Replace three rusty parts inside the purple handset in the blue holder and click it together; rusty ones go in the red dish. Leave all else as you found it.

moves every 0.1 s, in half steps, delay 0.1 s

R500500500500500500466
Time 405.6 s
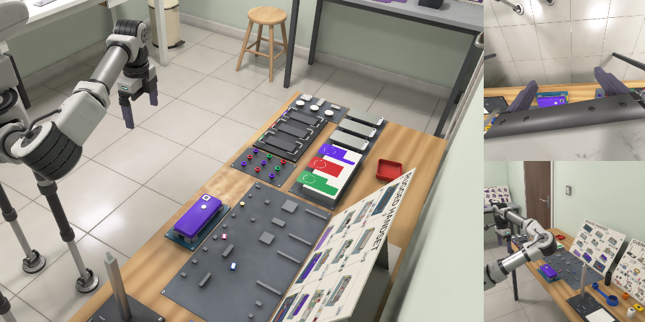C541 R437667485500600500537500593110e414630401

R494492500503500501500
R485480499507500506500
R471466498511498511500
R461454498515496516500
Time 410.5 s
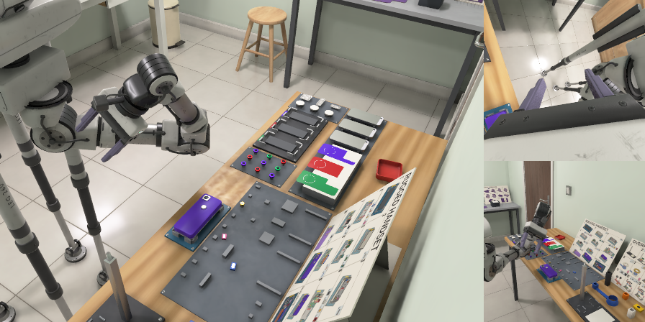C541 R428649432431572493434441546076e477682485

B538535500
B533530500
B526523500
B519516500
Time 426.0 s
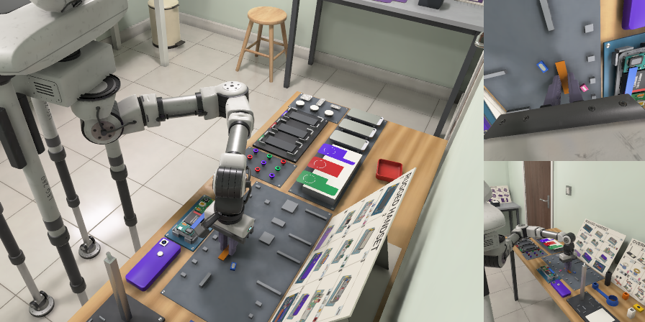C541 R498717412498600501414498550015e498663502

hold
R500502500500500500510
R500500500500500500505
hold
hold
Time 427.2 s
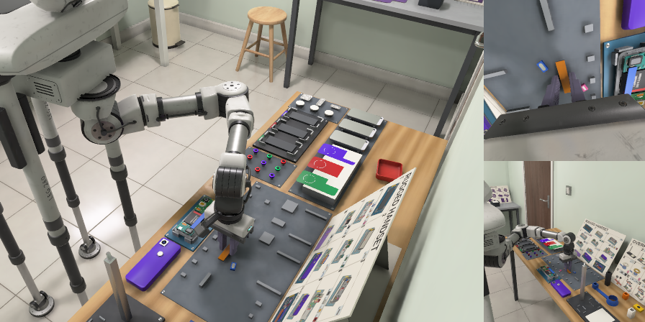C541 R498716412499600501414498550020e498663502

R483474517e496494517
R468474535e490496531
R454478549
R445482559
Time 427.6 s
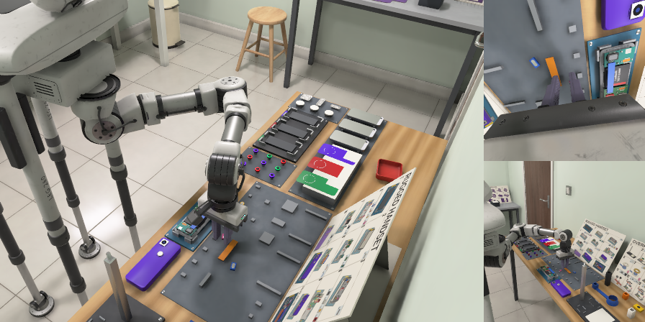C541 R492710419499600500414499550020e496661508

R442488562
R448496554502498499500
R457504544
R471510530
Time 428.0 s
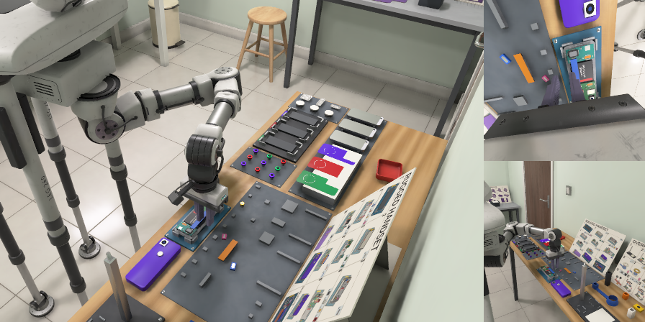C541 R482708429500600501413499550020e492660517

R485512516
R494510507
hold
hold
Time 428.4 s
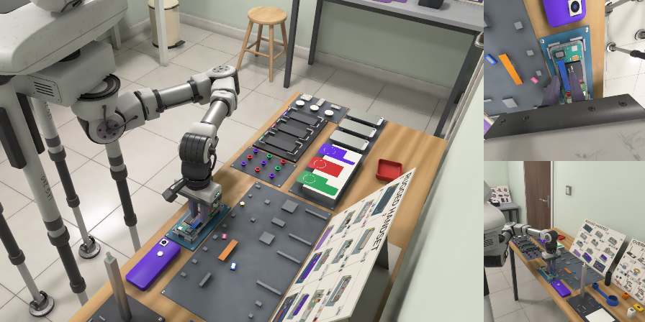C541 R479710432499600501413499550020e490661521

hold
R500504500501502502500
R501508502
R501510502
R500508500
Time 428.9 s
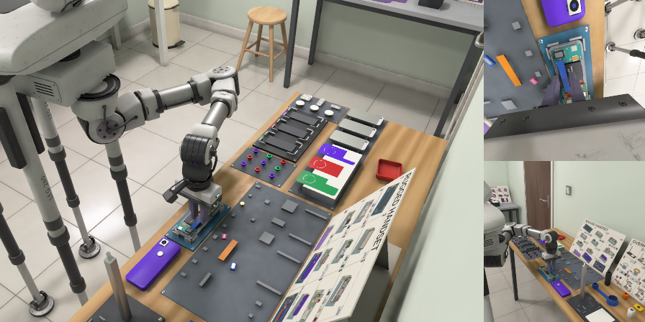C541 R479711433498600501414498550020e490661521

R500506500
R500504500
hold
hold
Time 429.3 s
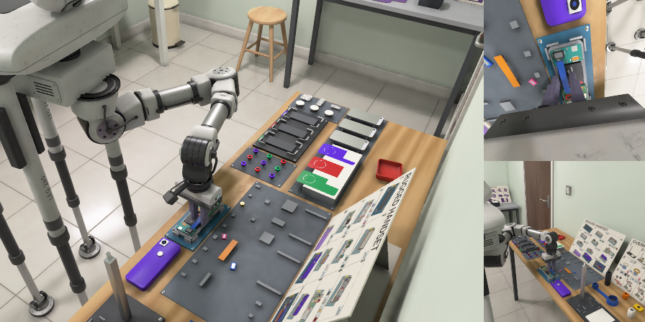C541 R479712433499600501414498550020e490662521

R500500500500500500480
hold
hold
hold
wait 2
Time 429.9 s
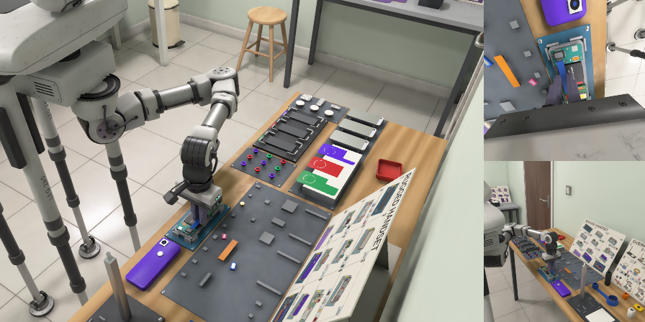C541 R479712432499600501414498550011e490662521

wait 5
R497500499
hold
hold
R498496501
R498492501
R500492500
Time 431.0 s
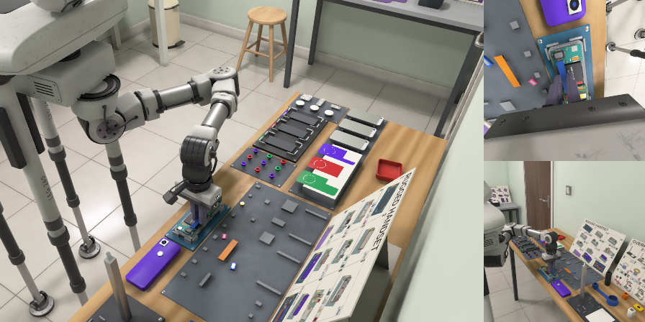C541 R479712433499600501414498550011e490662521

R500496500
R500496500
R500496500
R500492500
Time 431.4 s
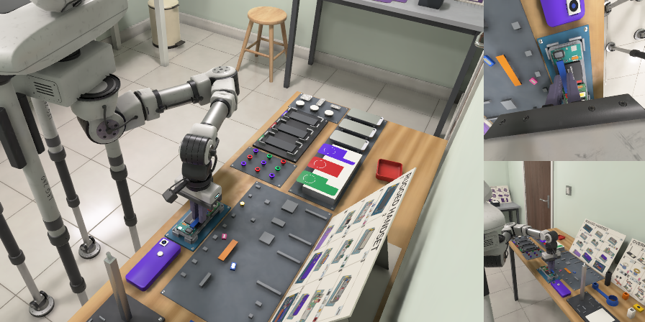C541 R479711432499600501414498550011e490661521

R501488497
R502486482
R506486464
R510490441
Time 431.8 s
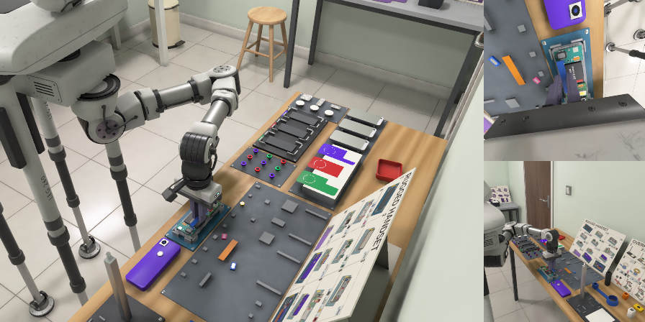C541 R479708429499600502414498550011e492659517

R514496422
R514502407
R516506400e527504402
R514510401497500499500
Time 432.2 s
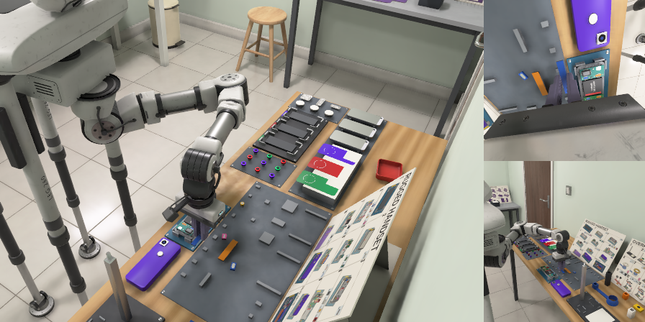C541 R482708413498600502414498550011e497657503

R514516407
R513520420
R510524436
R507524461
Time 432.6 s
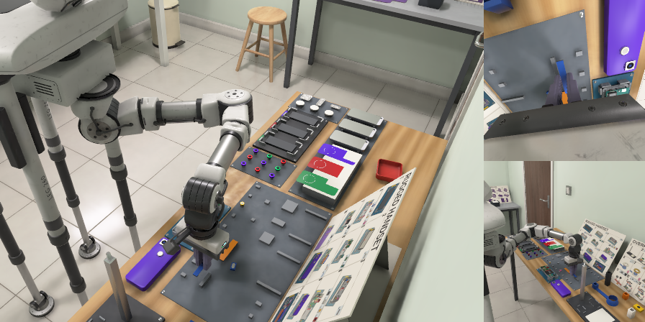C541 R485711394499600502414498550011e500659484

R504522482
R502514493
hold
hold
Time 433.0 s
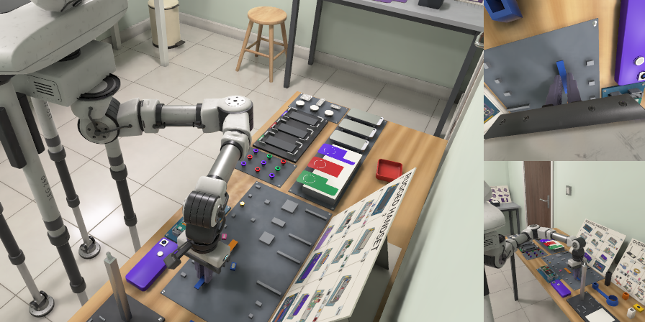C541 R486715390499600501414499550011e500661479

hold
R501502502
R501504502
R500506500
R500508500
R500506500
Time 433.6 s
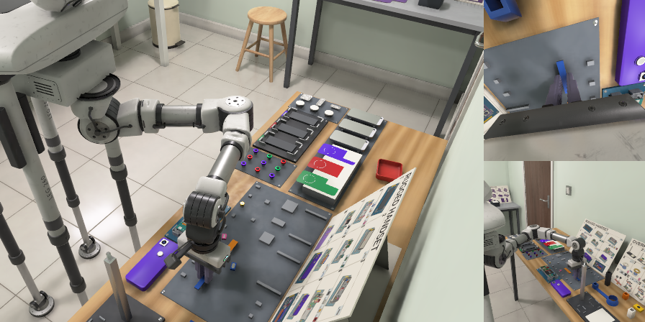C541 R486716391499600501414499550011e500661479

R500504500
hold
R500502500502500499510
R500500500502500499505
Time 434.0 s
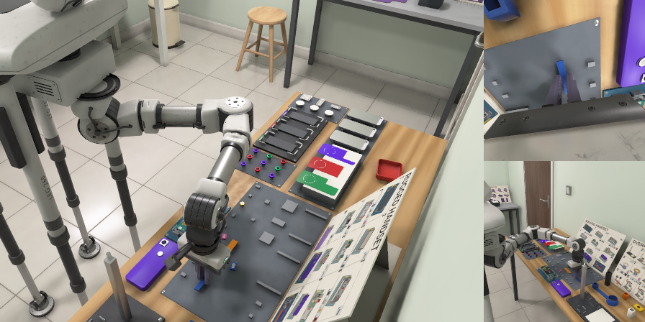C541 R486717391499600501414499550011e500661479

hold
hold
hold
hold
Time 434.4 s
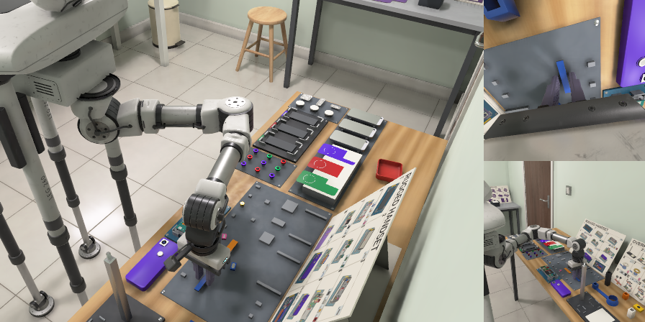C541 R486717391499600502414498550016e500661479

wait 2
R500492500
R501482504
R499474515
R499470532500500500540
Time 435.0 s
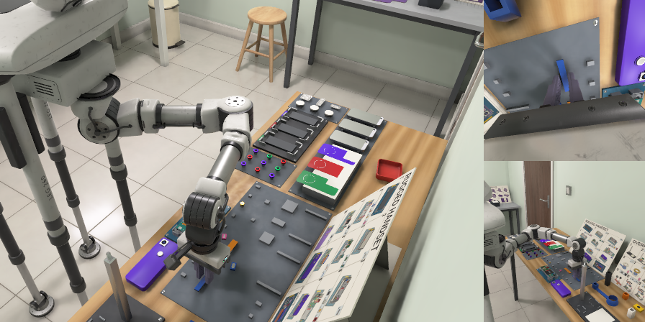C541 R486715391499600502414498550016e500660479

R498468558500500500540
R496468581500500500540
R495470596500500500540
R494474605500500500527
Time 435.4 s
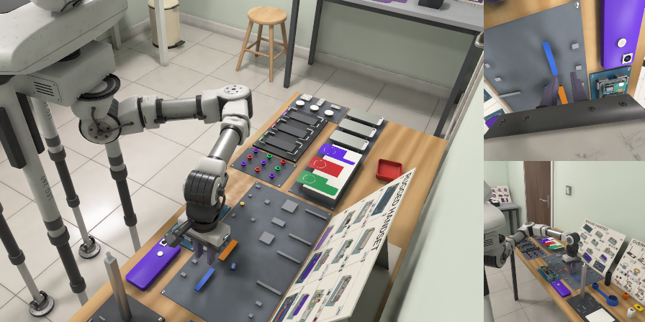C541 R485708402499600501414499550031e499657491

R496478608e471504611
R494484609
R493494607
R494504605
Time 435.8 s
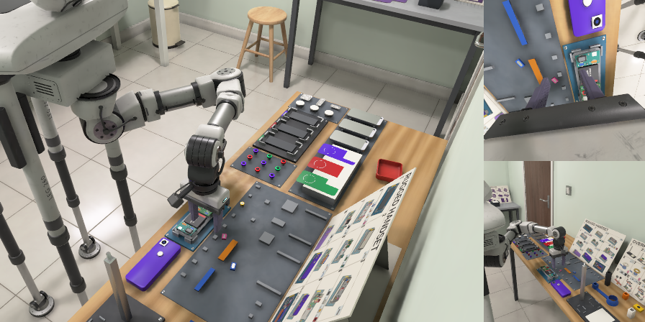C541 R484703425500600501414499550058e493657513

R497520589
R497532567
R498534539
R500528517
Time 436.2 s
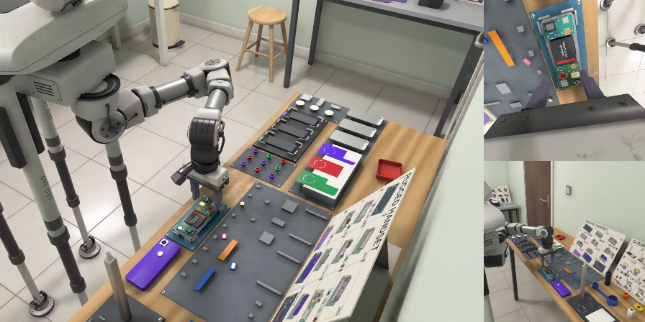C541 R483707443499600501414499550058e483662533

R500518504
hold
hold
hold
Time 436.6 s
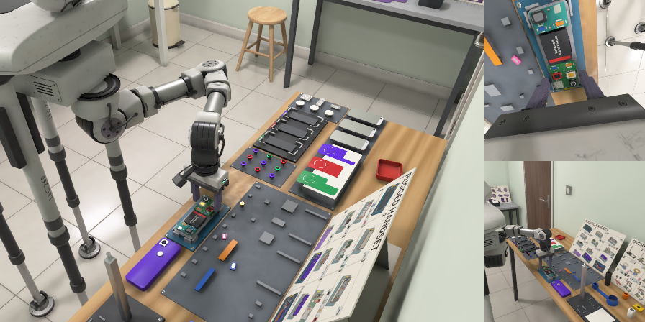C541 R483711446499600501414499550058e481664535

hold
R500504500
R500510500
R500512500
R500510500
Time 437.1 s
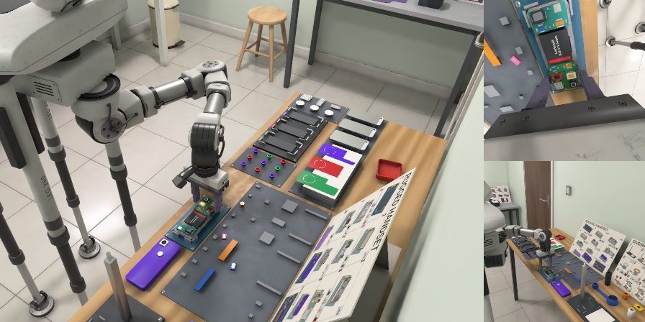C541 R483712446499600501414499550058e481664535

R500508500
hold
hold
R500500500498500501460
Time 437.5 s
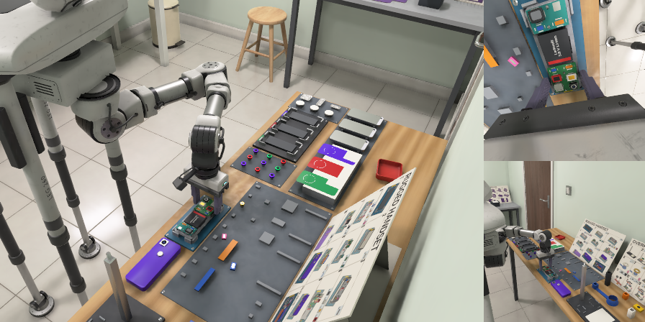C541 R483714446499600501414499550058e481665535

R500500500498500501460
R500500500500500500460
R499500498500500500460
R500500500500500500490
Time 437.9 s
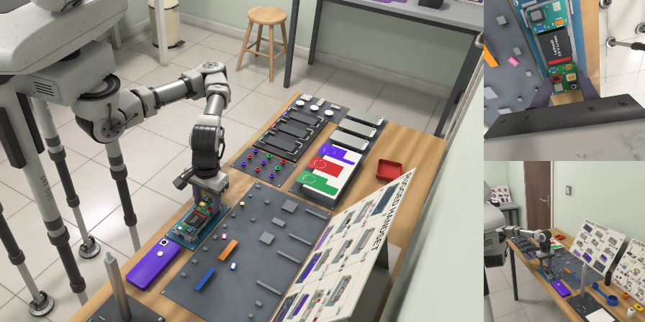C541 R483714446499600501414499550049e481665535

R500500500500500500490
R500500500500500500490
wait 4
R500496500
R500492500
R500488500
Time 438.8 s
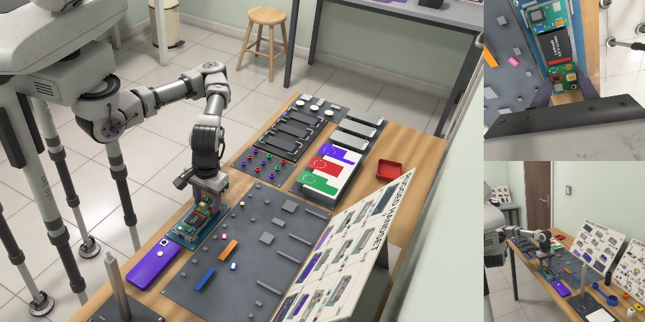C541 R483713446499600500414499550049e481665535

R502484499
R515484490
R533486481
R557492470
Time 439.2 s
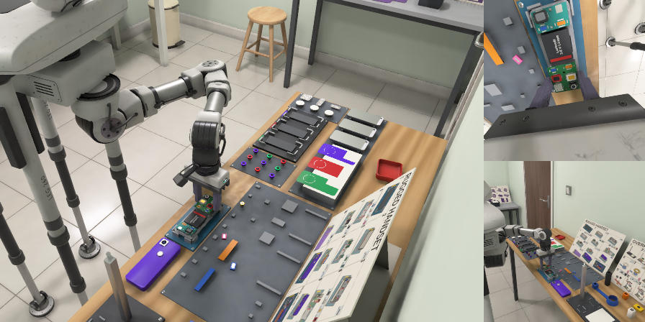C541 R485710444499600500414499550049e483663533

R574496459e531502452
R587500453
R594504448
R594508448
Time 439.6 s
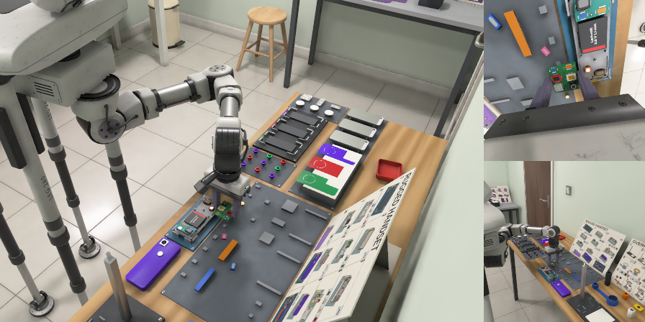C541 R499709437498600501414498550049e488663525

R591514451
R578520458
R562524466499498498500
R541524478
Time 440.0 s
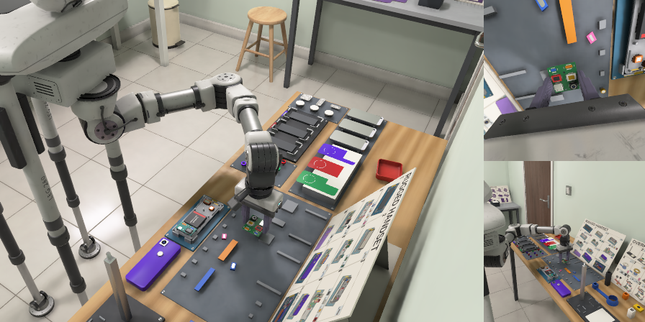C541 R517712427498600501414498550049e494663513

R524522489
R509514495
hold
hold
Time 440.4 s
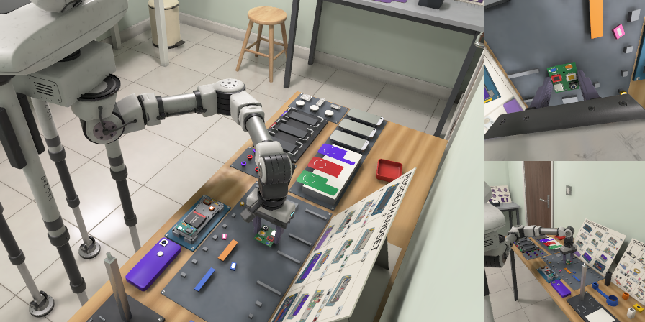C541 R523716424498600501413498549049e496665509

hold
hold
R500502500500502500500
R500504500
R500506500
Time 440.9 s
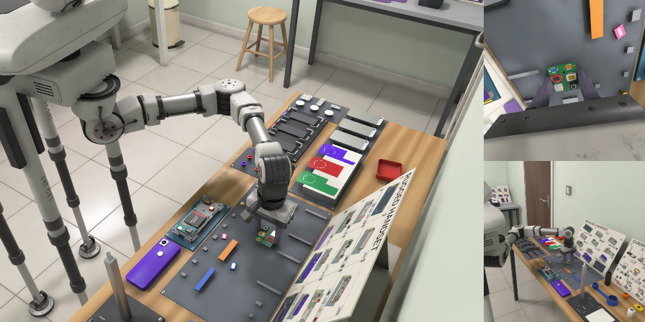C541 R523717424499600501414499550049e496665509

R500506500
hold
R500502500
R500502500500500500510
R500502500500500500506
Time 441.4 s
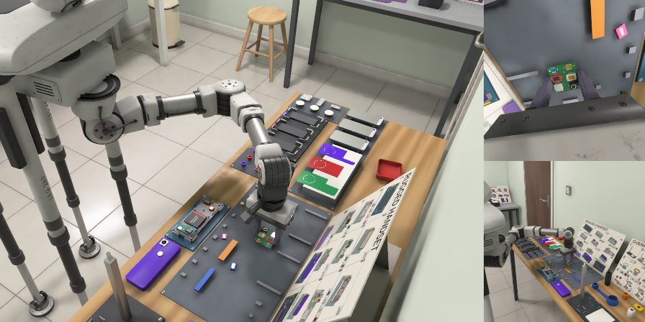C541 R523718424499600501414499550049e496666509

R500500500
hold
hold
hold
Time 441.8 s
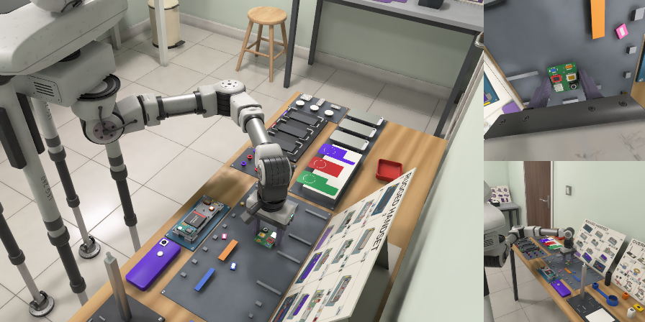C541 R523718424499600501414499550055e496666509

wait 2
R500490500
R498480501
R490472502
R479468501500500500503
R454466502
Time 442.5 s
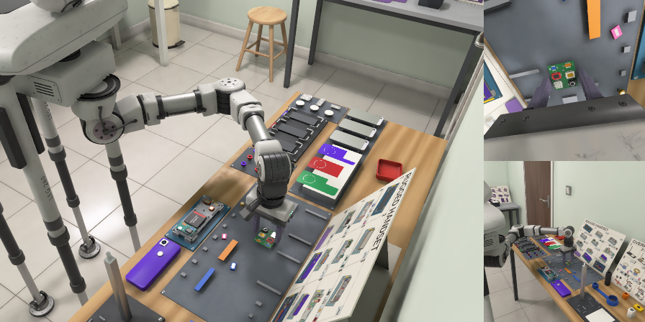C541 R522714424499600500414499550055e495664509

R429470503e494490513
R410478504e494496513
R401486505501500502500
R395492505
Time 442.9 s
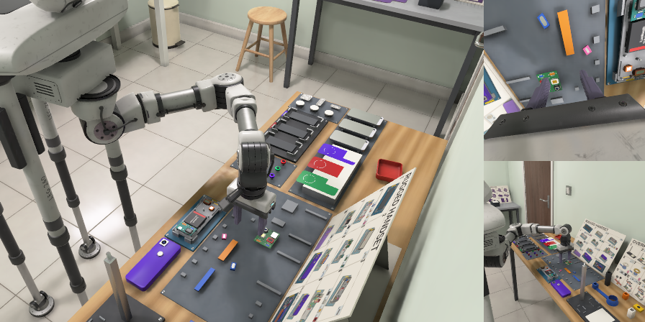C541 R509708424499600500414499550058e494662512

R395498505
R397502504
R401506505
R416512504
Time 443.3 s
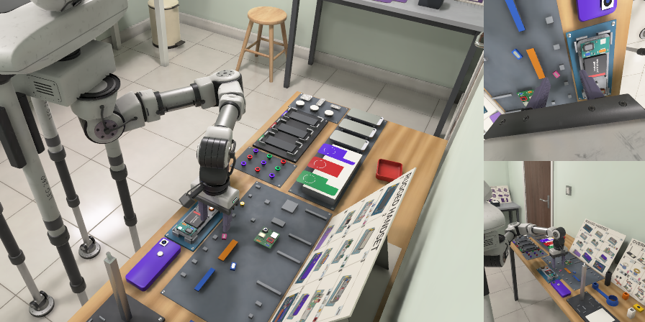C541 R487707425499600501414499550058e493660514

R433514504
R454514502
R473514502
R489510500
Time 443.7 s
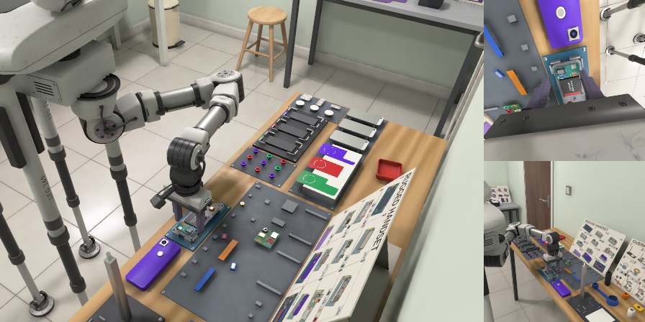C541 R473710426499600501414499550058e494660513

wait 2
R500500500
hold
R499506498
R499512498
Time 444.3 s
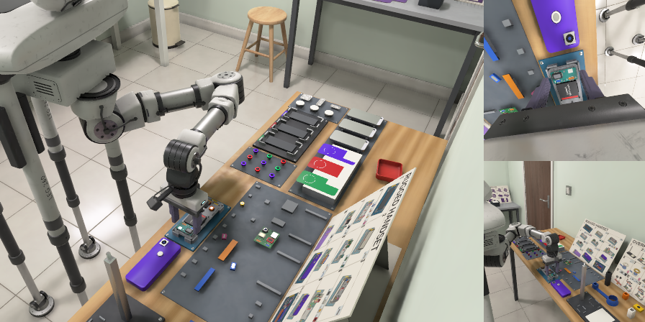C541 R471711426499600501414499550058e494661513

R499512498
R499510498
R500508500
R500504500502498499500
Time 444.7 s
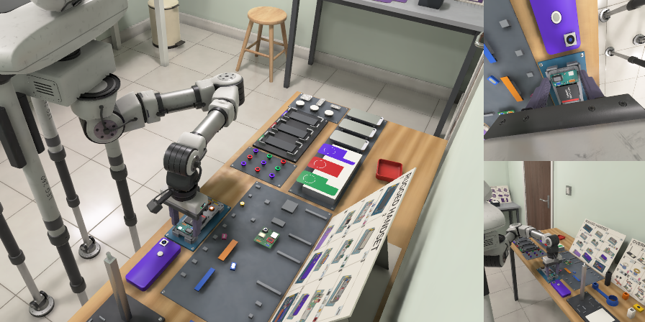C541 R471713425499600501414499550058e494662512

R500502500
hold
hold
R500500500500500500460
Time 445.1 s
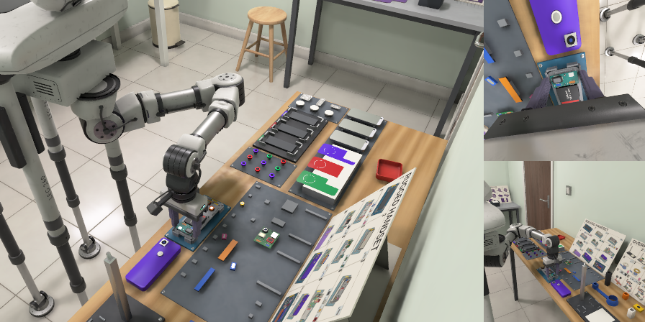C541 R471714425499600502413498550058e494662512

R500500500500500500460
R500500500500500500460
hold
R500500500500500500460
R500500500500500500490
R500500500500500500490
R500500500500500500490
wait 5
R500496500
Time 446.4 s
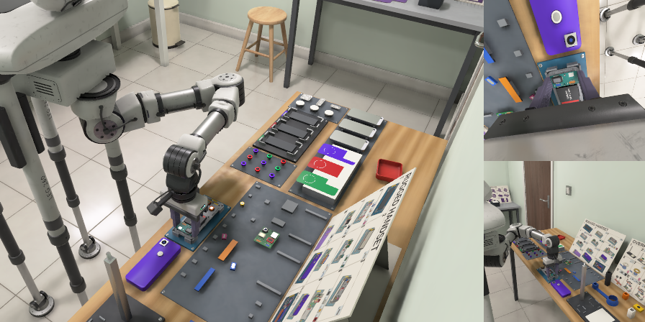C541 R471714425499600502413498550049e494662512

R500490500
R500486500
R503484501
R518484504
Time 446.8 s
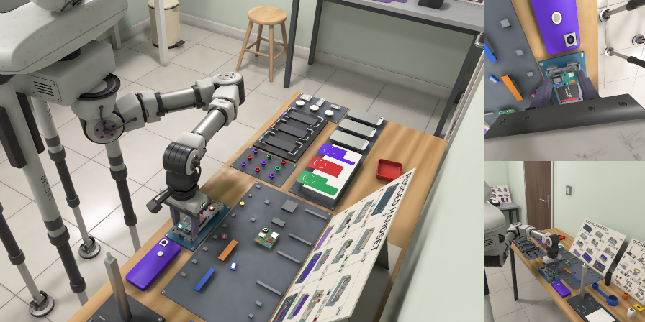C541 R471712426499600502413498550049e494661512

R541486508
R569492513
R589496516499502498500e488512530
R603498519e488512526
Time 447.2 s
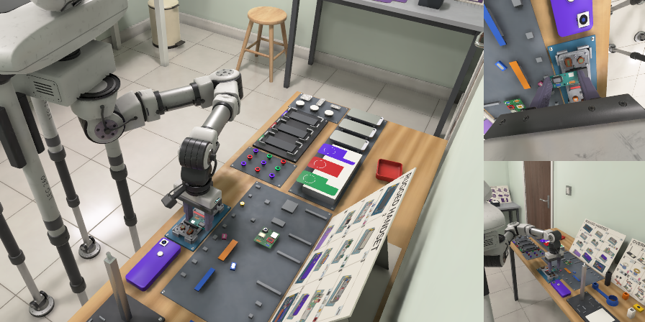C541 R484709428499600501413498550049e492661517

R610500521e491510521
R613502522
R612506520
R612510520
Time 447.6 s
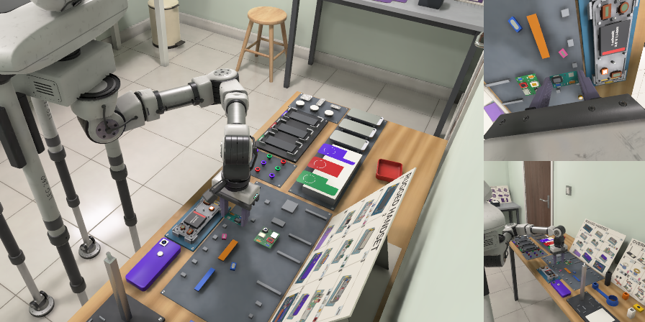C541 R505710432499600501414498550049e491663520

R608514520
R594518516
R575520512
R550522509
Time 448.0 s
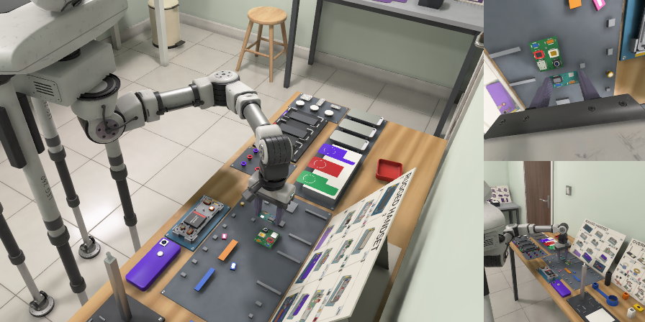C541 R527713437498600501414498550049e492664518

R527520505
R511512502
R504504499
hold
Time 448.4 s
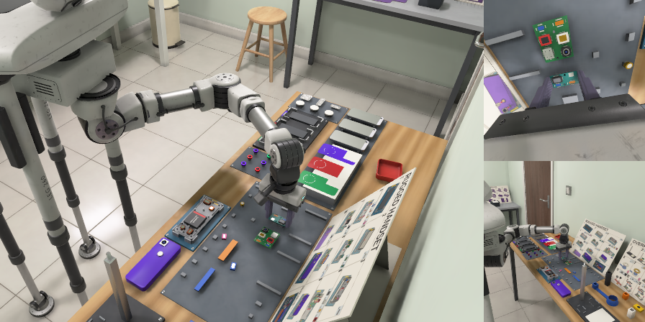C541 R531716437499600501414499550049e492665518

hold
R498504501
R499506503
R501508502
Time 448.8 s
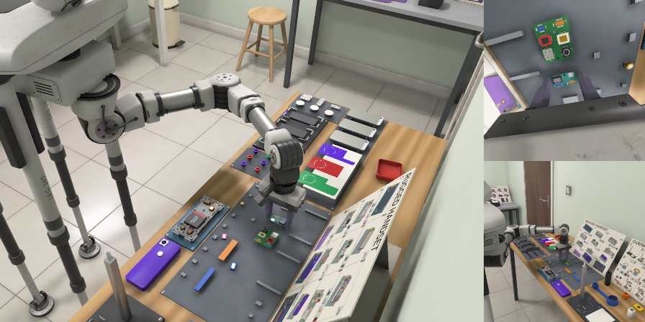C541 R531717437499600501414499550049e492665518

R500508500
hold
R500504500
R500502500
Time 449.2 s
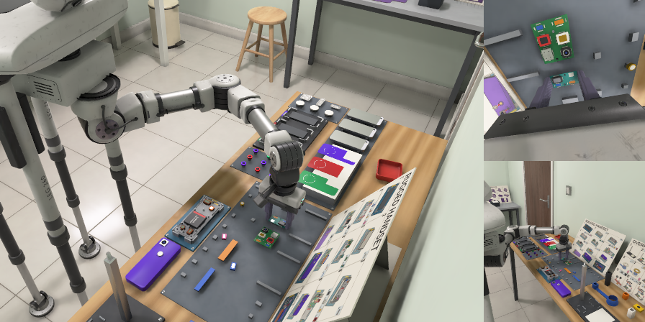C541 R531718437499600501414499550049e492666518

R500502500500500500510
R500500500500500500506
hold
hold
hold
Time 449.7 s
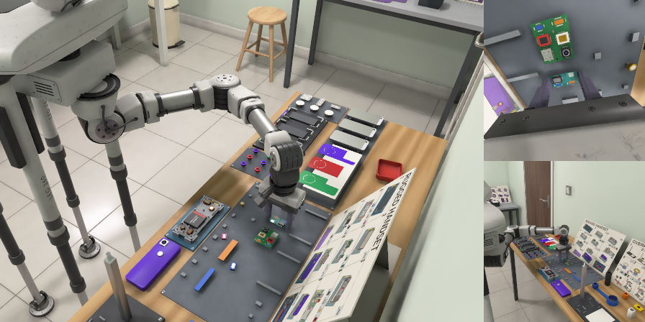C541 R531718437499600501414499550055e492666518

hold
R500492500
R497482499498500501500
R483474496494500502500
R467472491491500505500
